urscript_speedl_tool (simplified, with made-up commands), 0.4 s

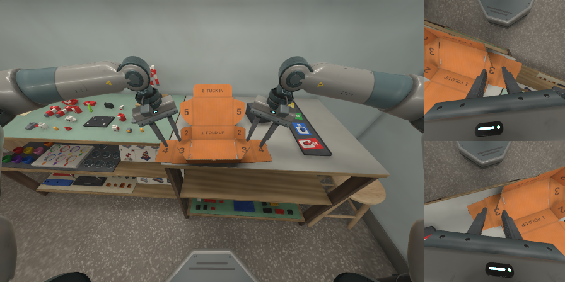R 172 392 395, -16 99 4, -90 -17 41, 44. L -158 393 396, 16 99 3, -90 16 -40, 44. Base. Head 0 45. Camera 498, 0 71 71, 100 0 0

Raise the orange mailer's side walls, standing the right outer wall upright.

right: speedl(in_tool([-0.101, -0.074, 0.070, 0.25, 0.01, -0.75]), a=5)
right: rq_move(60)
left: speedl(in_tool([-0.100, 0.072, 0.071, -0.26, 0.02, 0.76]), a=5)
left: rq_move(59)
set_base([0.000, 0.000, 0.000])
set_head([0.00, 0.00])
